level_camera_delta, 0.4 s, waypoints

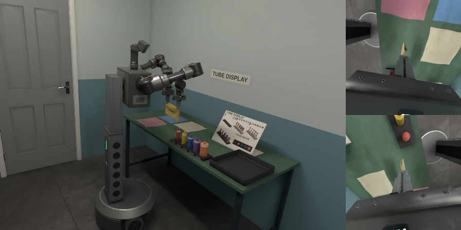R 89 553 2006, 0 100 0, -88 0 -48, 3. L -12 554 2189, 0 100 0, 87 0 48, 3. Base. Camera 1636, 2 30 95, 100 -7 0

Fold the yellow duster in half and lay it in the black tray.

R501499498500500500502 L501500499500500500501 B500500395
